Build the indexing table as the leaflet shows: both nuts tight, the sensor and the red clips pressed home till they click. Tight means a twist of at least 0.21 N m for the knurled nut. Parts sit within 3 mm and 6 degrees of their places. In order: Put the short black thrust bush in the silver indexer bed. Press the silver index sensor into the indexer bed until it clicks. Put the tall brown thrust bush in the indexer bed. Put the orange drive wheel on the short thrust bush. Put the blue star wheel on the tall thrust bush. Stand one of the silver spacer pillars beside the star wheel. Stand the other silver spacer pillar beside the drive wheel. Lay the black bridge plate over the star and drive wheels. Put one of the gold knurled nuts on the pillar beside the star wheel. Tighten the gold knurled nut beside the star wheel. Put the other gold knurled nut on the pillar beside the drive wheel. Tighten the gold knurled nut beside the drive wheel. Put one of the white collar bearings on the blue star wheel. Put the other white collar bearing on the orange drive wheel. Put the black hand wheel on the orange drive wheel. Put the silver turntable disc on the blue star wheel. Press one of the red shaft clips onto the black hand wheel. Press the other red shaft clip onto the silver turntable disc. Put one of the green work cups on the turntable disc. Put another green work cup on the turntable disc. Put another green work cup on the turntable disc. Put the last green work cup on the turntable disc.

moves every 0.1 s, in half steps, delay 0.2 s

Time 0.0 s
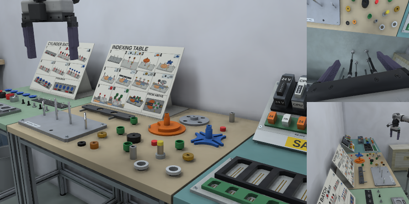C515 R440523428501600500594499465110e351483420

hold
B504502496
B515505484
B529510468
B543515454
B553518444
B559519438
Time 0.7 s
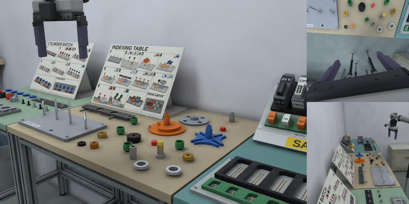C515 R447523432501600500591499459110e356483427

B559519437
B555518441
B547516449
B535512462
B520507478
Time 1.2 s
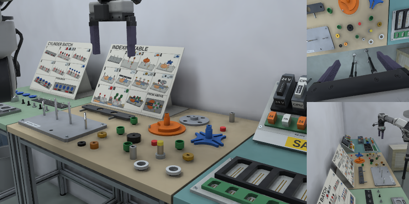C515 R473524445500600500582499442110e385483459

hold
hold
hold
hold
hold
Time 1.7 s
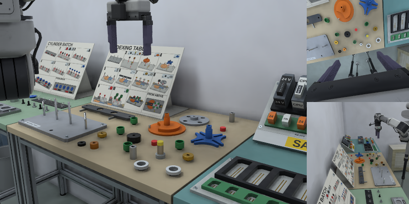C515 R483523448501600500577499437110e397483469

hold
hold
E507502
E529509
E557518
E578525
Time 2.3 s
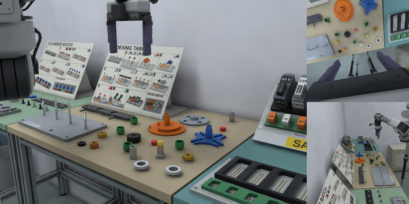C515 R483523448501600500577499437110e397483469

E577524
E555517
hold
hold
hold
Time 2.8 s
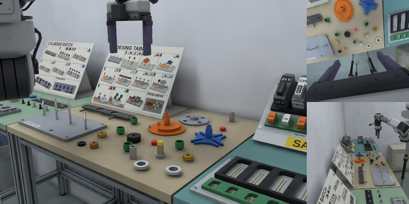C515 R483523448501600500577499437110e397483469

hold
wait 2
R489514504500494500500
R476532511500486500460
R458556519500476500460
R446572525500468500460
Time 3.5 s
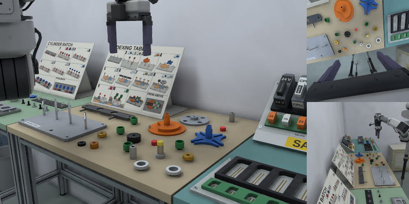C515 R483524448501600500578499438110e396484469

R436584528500466500460e420536475
R432588530500466500460
R431590531501466502469
R431590531501464502500
R432590530501464502500
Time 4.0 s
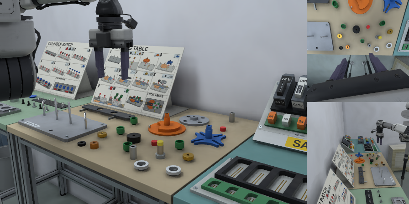C515 R471540453501600500590499457066e379492464

R431590529500466500500
R433590528500466500500
R437590526500466500500e448534455
R448582522501466502500e460526465
R460570518503468501500
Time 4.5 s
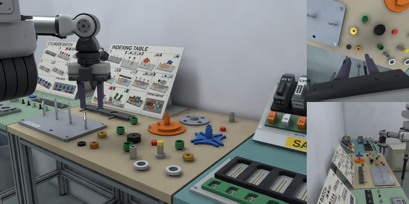C515 R453564461500600499599500486042e362504454

R475552512503474501500
R487536505501482502500
R495518503500490500500
R498506501500496500500
hold
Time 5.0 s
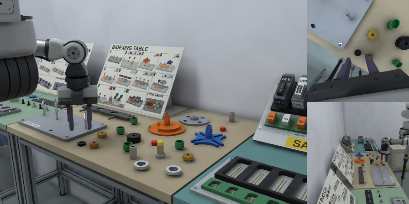C515 R443582466500600500599500515042e355510449

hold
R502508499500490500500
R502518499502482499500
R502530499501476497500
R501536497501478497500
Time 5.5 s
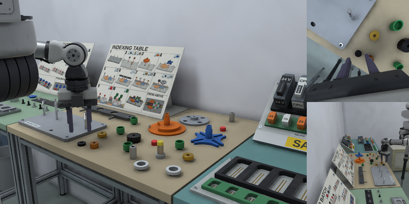C515 R443583466500600500598500519042e355511449

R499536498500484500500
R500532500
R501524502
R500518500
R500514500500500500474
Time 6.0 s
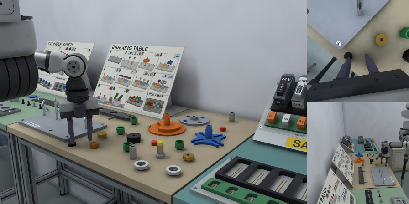C515 R443592465501600500594499533042e355515450

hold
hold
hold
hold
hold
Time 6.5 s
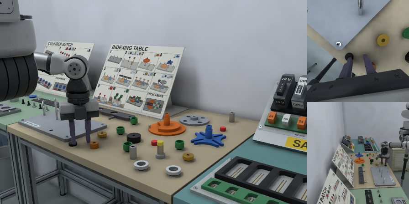C515 R442592465499600500594501533025e356515451

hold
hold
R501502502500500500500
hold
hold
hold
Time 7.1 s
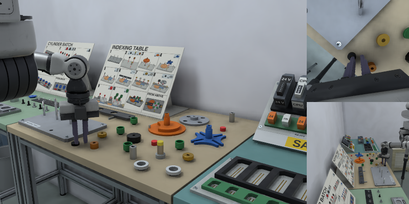C515 R443592465498600500594502534016e356514451

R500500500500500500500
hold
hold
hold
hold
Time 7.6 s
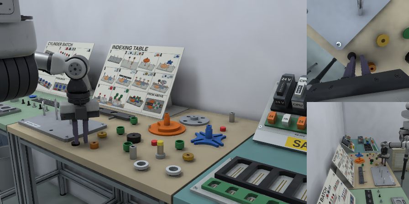C515 R443592465498600500594501534016e356514451

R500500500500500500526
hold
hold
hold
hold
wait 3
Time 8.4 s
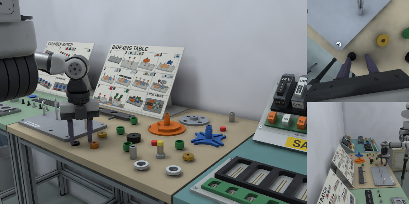C515 R443592465498600500594501534042e356514451

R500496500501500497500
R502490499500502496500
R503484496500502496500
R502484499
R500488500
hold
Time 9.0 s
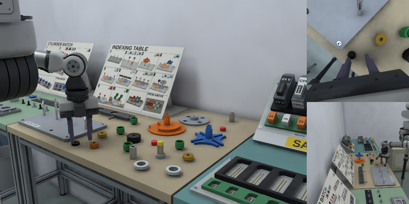C515 R443590465501600500594499533042e355514449

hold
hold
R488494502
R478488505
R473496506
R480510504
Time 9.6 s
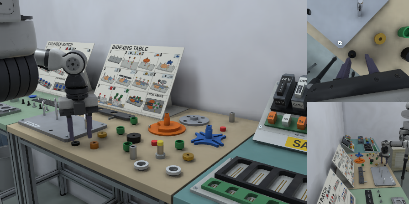C515 R442589465501600500595499533042e354513448

R489512501
hold
R500500500
hold
R500502500
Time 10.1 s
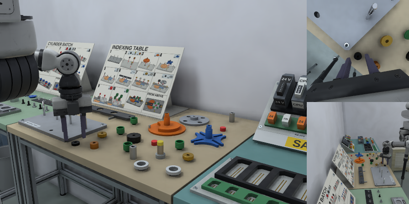C515 R438589466501600500594499533042e351513444

R500512500
R499522498
R500524500
R500520500
R500512500
hold
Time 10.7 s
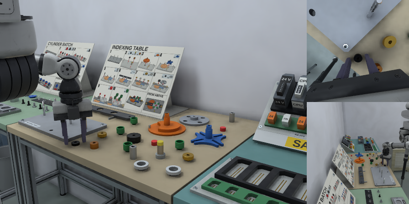C515 R438592466501600500594499533042e352514445

hold
R500500500500500500474
hold
hold
hold
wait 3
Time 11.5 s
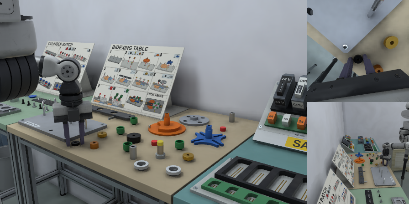C515 R438594466501600500594499533025e352515445

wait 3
R497482504
R490464510
R468448529
R446444548
R430448564e474484448
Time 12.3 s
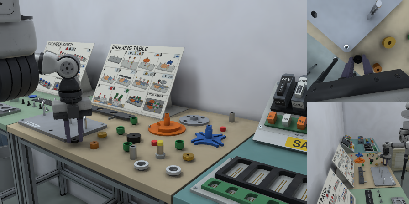C515 R437591467501600500594499533025e351513444

R425454571
R427458579
R435456586
R445458592
R455458598
